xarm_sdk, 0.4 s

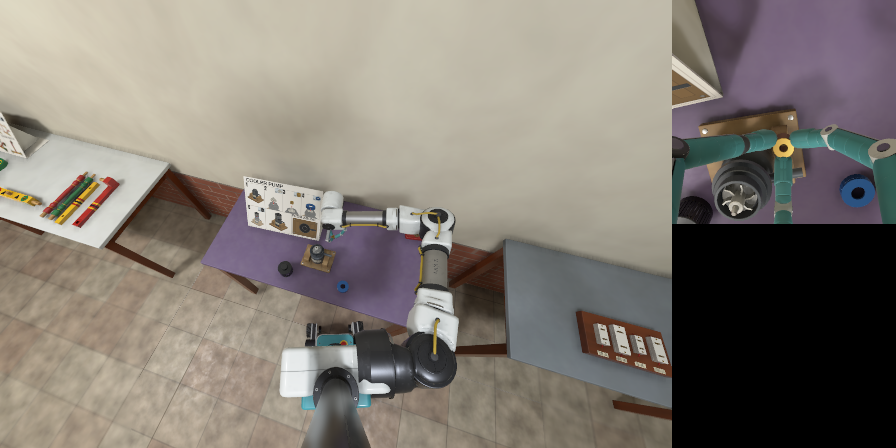R 540 -8 173, 0 0 -100, -85 -53 0, 12, tips 0 -13 199, 10 6 199, -11 6 199. Base. Camera 43 -9 1216, 48 -1 -88, -3 -100 0
arm.set_servo_cartesian([539.9, -8.2, 173.5, -179.8, 0.1, -58.0])
arm.set_gripper_position(61)
arm.move_thumb(0.0, -13.4, 198.7)
arm.move_index(10.5, 5.9, 199.4)
arm.move_middle(-11.1, 5.7, 199.3)
base.move(0.0, 0.0, 0.0)

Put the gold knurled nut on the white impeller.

arm.set_servo_cartesian([499.4, 63.1, 187.4, -179.9, 0.3, -27.9])
arm.set_gripper_position(0)
arm.move_thumb(0.0, -6.2, 196.4)
arm.move_index(-2.0, -1.1, 194.5)
arm.move_middle(0.4, 0.6, 194.8)
